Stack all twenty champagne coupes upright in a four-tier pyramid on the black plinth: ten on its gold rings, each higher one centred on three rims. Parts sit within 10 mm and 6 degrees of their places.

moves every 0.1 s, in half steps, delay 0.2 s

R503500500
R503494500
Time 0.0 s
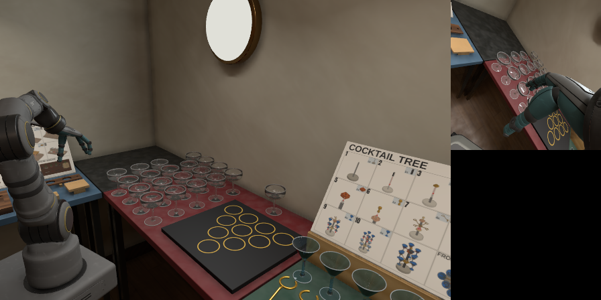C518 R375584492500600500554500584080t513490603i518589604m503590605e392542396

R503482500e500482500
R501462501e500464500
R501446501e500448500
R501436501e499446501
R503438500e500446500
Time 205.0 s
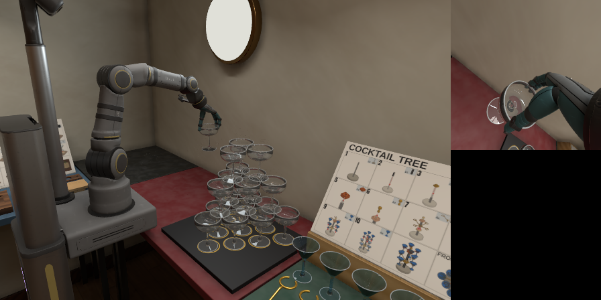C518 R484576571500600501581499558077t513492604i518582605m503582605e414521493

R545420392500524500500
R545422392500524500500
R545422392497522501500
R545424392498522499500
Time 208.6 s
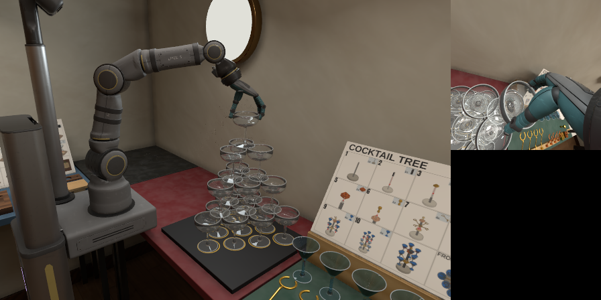C518 R518548488498600498600503507079t512490603i518583604m503582605e417520482

Rt500498499i500502500m500502500
Rt500495497i500506500m500508500
Rt500492495i500510497m500510498
Rt500495497i500507497m500508498
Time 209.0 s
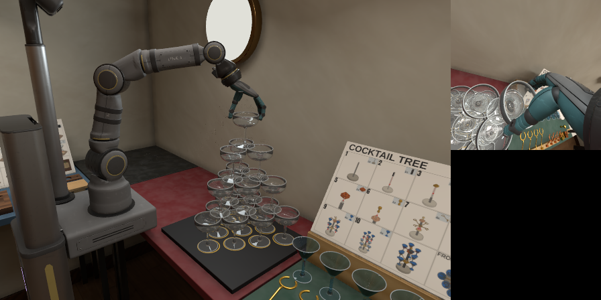C518 R518548488498600498600503507080t513488602i518587604m503586605e417520482

Rt500499499i500503498
R500494500t502502502
R500470500502500497500t502503502
R499442502505500496500
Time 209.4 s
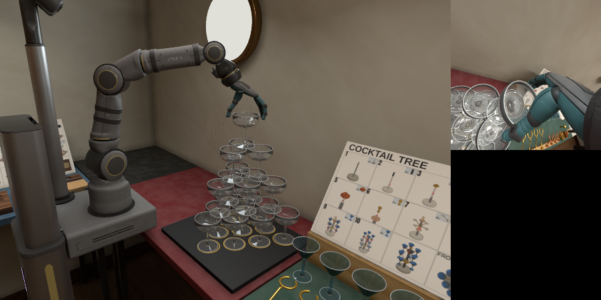C518 R518547488498600498600503507080t513484600i518593602m503594603e417520482

R497410501t499502500
R494396503t498501500e538510538
R481398510501500498500e532510532
R463414525e510504515
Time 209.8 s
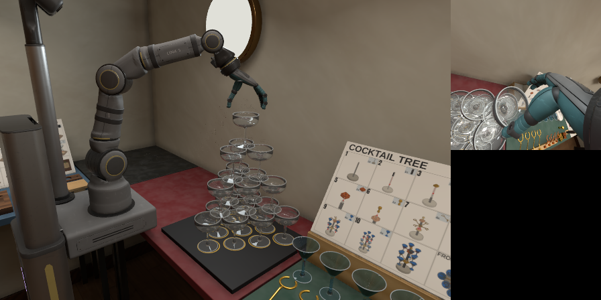C518 R517537488499600500600500507080t514486601i518593602m503594603e419520483

R434438536
R410460545
R395484551
R390500555499500502500
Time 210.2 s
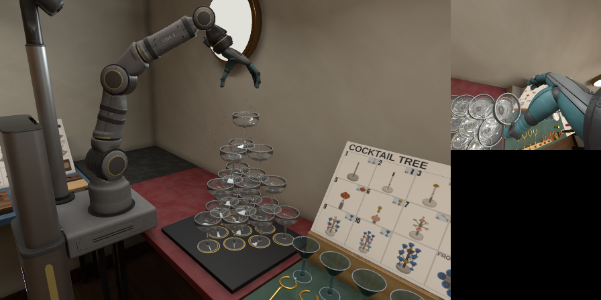C518 R507522493500600500600500507080t513486601i518593602m503594603e417520483

R390516555
R392528556
R399544553
R411556548
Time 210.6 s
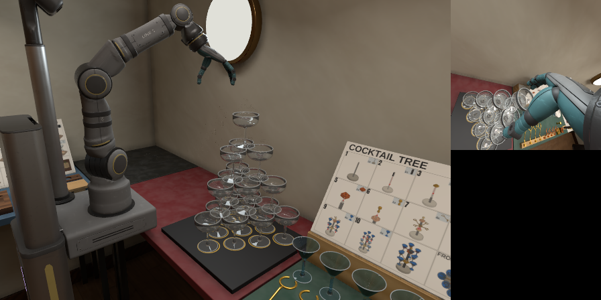C518 R488524503500600500600500507080t513486601i518593602m503594603e406521465

R431556537
R450544527
R473526515
R489512507
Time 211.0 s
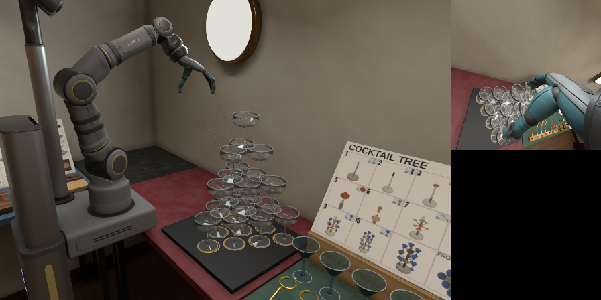C518 R475533510500600500600500507080t513486601i518593602m503594603e400523457

hold
hold
R503500499500500500500
hold
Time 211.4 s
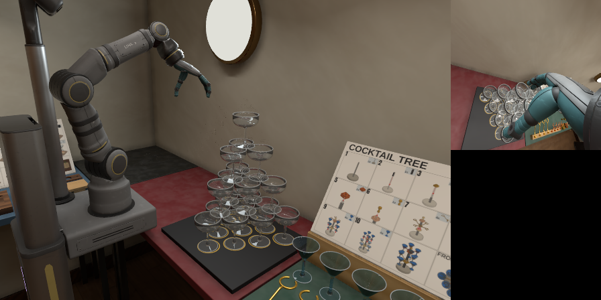C518 R473534511500600500600500507080t513486601i518593602m503594603e399524456

hold
hold
hold
hold
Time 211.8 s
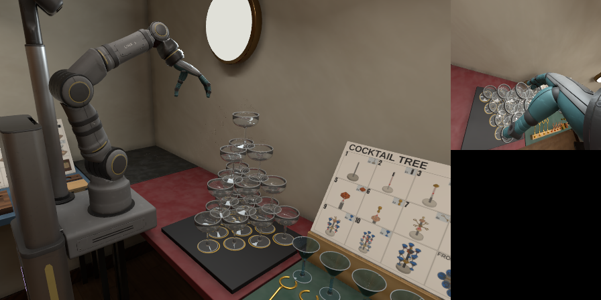C518 R473534510500600500600500507080t513486601i518593602m503594603e399524456

hold
hold
hold
hold
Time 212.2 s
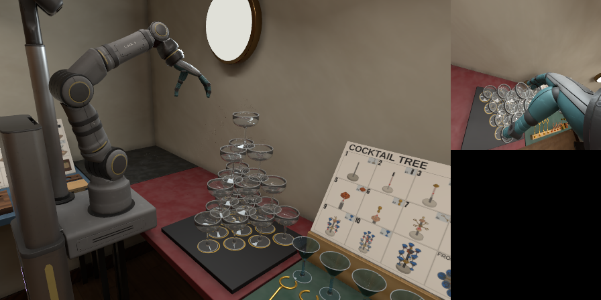C518 R473534510500600500600500507080t513486601i518593602m503594603e399524456

done
